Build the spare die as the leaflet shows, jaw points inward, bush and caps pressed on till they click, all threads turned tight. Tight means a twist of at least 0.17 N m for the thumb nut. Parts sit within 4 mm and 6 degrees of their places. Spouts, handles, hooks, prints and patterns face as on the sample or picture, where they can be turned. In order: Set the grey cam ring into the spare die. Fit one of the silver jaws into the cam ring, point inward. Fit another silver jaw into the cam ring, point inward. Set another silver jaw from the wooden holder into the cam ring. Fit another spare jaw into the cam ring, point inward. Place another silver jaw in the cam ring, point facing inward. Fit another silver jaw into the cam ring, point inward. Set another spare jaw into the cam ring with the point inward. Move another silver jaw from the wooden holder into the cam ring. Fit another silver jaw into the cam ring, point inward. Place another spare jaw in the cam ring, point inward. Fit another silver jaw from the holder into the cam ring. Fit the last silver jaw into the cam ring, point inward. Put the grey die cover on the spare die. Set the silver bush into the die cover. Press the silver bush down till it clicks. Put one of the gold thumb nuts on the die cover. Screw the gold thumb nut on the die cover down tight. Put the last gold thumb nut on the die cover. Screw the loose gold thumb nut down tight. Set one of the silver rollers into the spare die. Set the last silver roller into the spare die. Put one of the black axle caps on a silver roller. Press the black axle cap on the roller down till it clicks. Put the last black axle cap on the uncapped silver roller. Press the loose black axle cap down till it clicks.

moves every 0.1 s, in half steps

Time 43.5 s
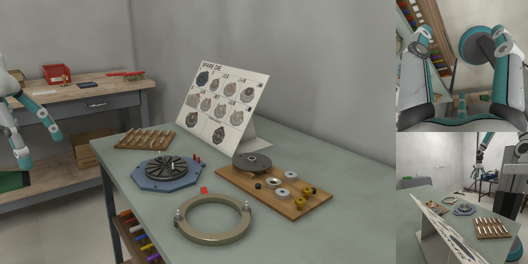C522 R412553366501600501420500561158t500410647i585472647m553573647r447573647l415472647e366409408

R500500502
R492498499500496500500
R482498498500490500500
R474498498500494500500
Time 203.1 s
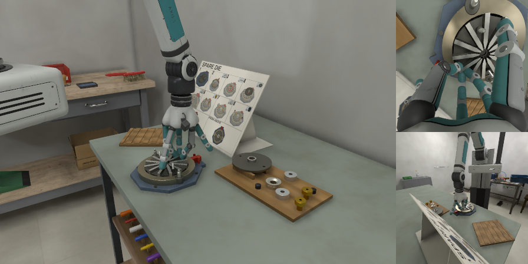C522 R482598450494600494428500570006t500489647i594469643m507509647r494509647l403469642e456445418

hold
Rt500499500m500501500r500501500
Rm501501500r499501500l501500501
Rt500497500m502502500r498502500
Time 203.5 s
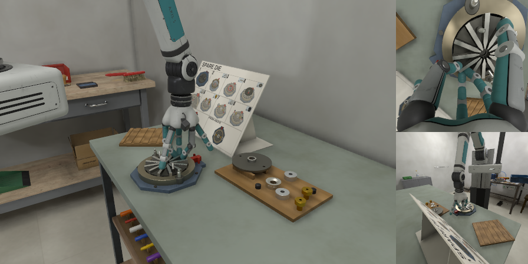C522 R482598450494600494428500570009t500487647i594469643m508510647r493510647l402468641e456445418

Rl501500501
Rt500497500l499500500
hold
Rt500499499m500501500
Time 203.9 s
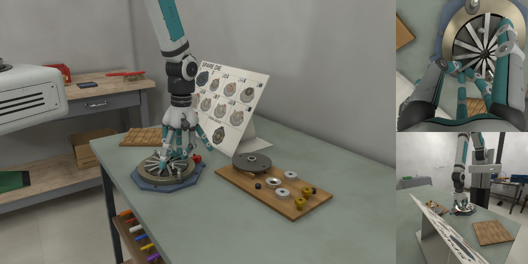C522 R482598450494600494428500570013t500485646i594469643m509511647r492511647l402468641e456445418

R498486498
R498474498t500501500l501500501
R500478498i507498496r500501500l495498496
Ri511497493l490497493
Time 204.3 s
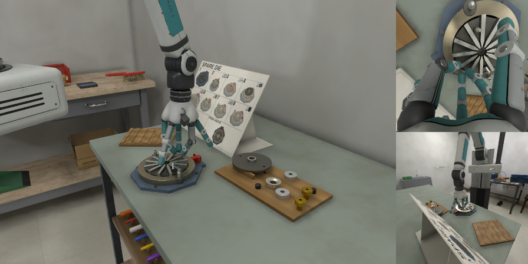C522 R482594450494600494428500570013t500485646i597468642m509512647r492511647l401468640e454442417

Ri510497493l492497494
R500500498i506498495l491497492
Ri504499497l493498494
Ri511497491l494498495
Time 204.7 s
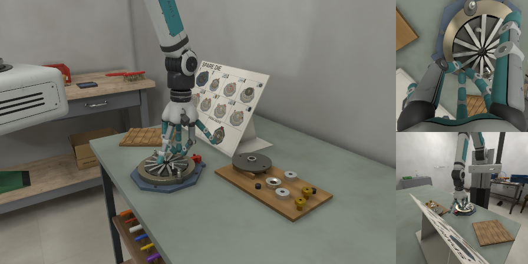C522 R482595450494600494428500570013t500485646i603467638m509512647r492512647l390464632e454442417

hold
R500498496i507497493
Rl499500499
Ri503499497
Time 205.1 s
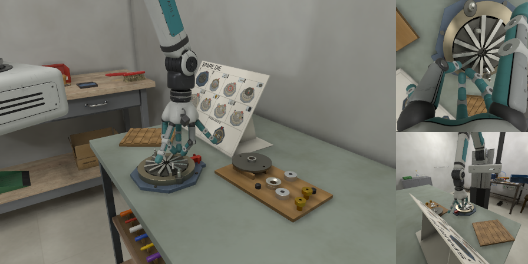C522 R482595449494600494428500570013t500485646i610464632m509512647r492512647l389464631e455442417

Ri502499498
Rl498499498
R512494497t500496501i504499496m502503500r498503500
R535484493500504500500t500493501m504506500r496506500
R565482487500514498500t500490500m506508500r494508500l499500499
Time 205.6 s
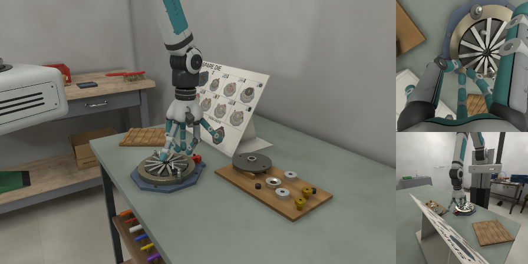C522 R487593449494600494430500571021t500481647i610464632m511515647r489515647l387463629e456442416

R596488482502528494500
R614494480502540494500m503504500
R616498480502546494500
R616500480503546492500l498499498
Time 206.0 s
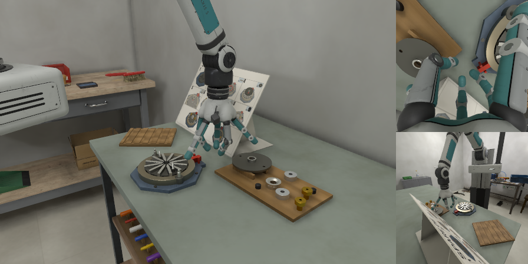C522 R512592445497600497454501589034t500475646i610464631m515520647r486520647l389464631e465446410

R616498480505544492500l498499498
R604498483504536494500
R582498485502522496500l500500499
R551498490500510498500
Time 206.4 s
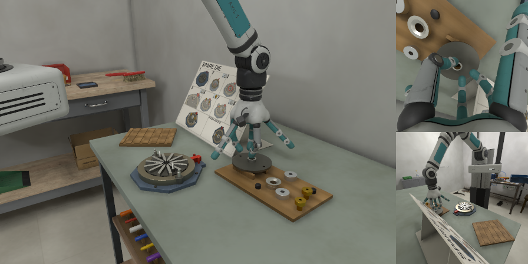C522 R532592441499600500476500597034t500475646i611464631m515520647r485520647l388464630e474453405

R520498496
R502498498500500498500
Rl500500501
hold
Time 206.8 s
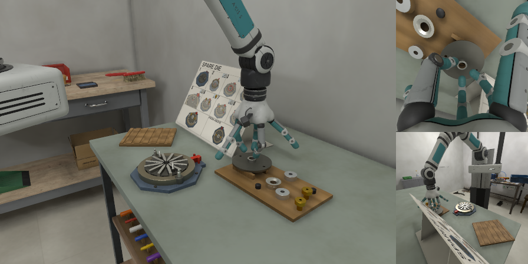C522 R534592441500600500476500597034t500475646i611464631m515520647r485520647l387463629e475455404

R498498500l500500501
hold
R498498502
hold
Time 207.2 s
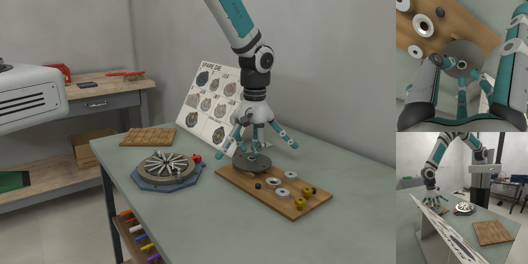C522 R534592441500600500476500597034t500475646i611464631m515520647r485520647l388464630e475455405

Rl499500499
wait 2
R498512500l498499498
R500526500
R500528500
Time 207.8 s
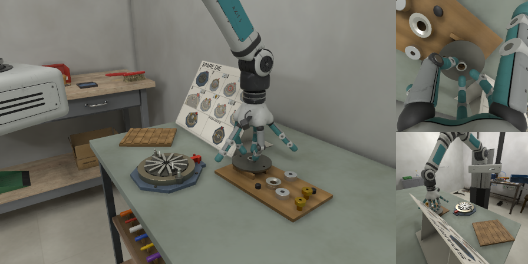C522 R534595442500600500476500597034t500475646i611464631m515520647r485520647l388464630e475457405

R500520500
hold
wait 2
Rt500501500i502499498m499499500r501499500
Rt500505500m497496500r503496500
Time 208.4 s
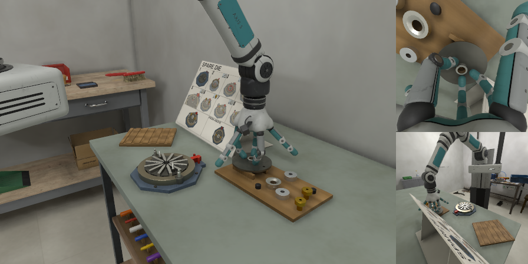C522 R534598442500600500476500597033t500475646i611464631m515519647r486520646l387463629e476459406

Rt500508500m495493500r505493500
Rt500506500m497496500r503496500
R498500498t500501500m497496500r503496500
Rt500506497m497496497r503496497l501500501
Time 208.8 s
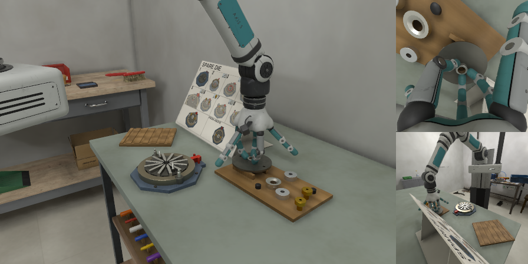C522 R534598442500600500476500597022t500480647i611464631m511514647r489515647l387463629e476459406

Rt500517490i499500501m491488491r509487491l503501503
Rt500528481i496501503m485481484r514480484l506502505
R498496500t500529479i493502506m484479483r515478482l508503507
R492482499i493503506
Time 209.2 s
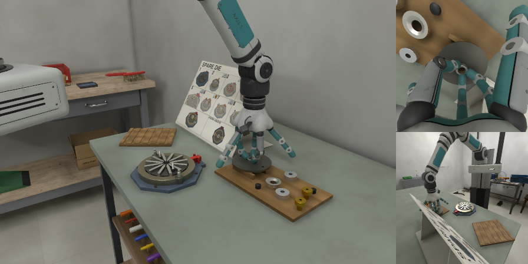C522 R534598442500600500476500597018t500483645i607465635m509514645r490514646l393465635e476459406

R482464498i494502505l506502505
R452458496500502500500t500522483i495502504r513482485l506502505
R422454495500504500500r514482485l506502504
R402462494500506500500
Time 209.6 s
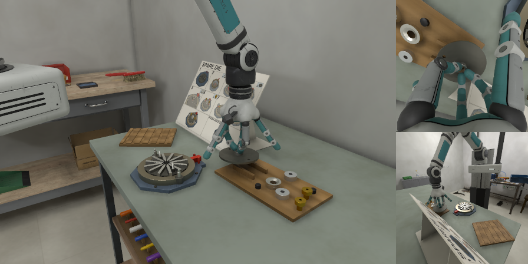C522 R522589441500600500478500598011t500487643i601467639m506511644r491511644l400468640e470449405

R398474493500508500500
R398484493500510500500
R398486493500510500500
R396486493500510502500i499500501l495498497
